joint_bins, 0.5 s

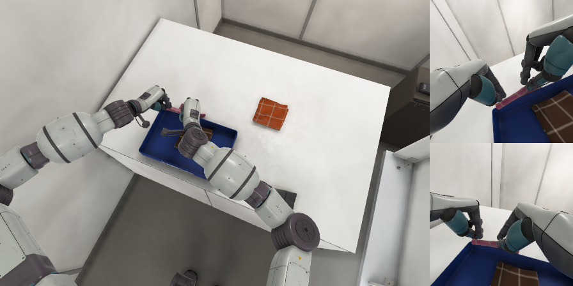R joints 95 1 -76 86 17 -59 90, 785 380 944, 20 54 -82, 95 8 29, 0, tips 18 45 153, 25 62 154, 9 55 79. L joints 111 79 -93 104 56 -28 52, 786 463 927, 29 -20 -94, -96 -7 -28, 0, tips 12 -56 151, 26 -58 153, 9 -56 80. Torso joints 408. Base. Camera 419 6 1847, 30 20 -93, 45 -89 -4

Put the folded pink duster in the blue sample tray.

122 131 126 141 120 120 134 0 128 128 128 128 128 128 128 128 128 123 137 128 140 114 129 140 0 127 128 128 129 128 128 128 129 134 129 128 128 128
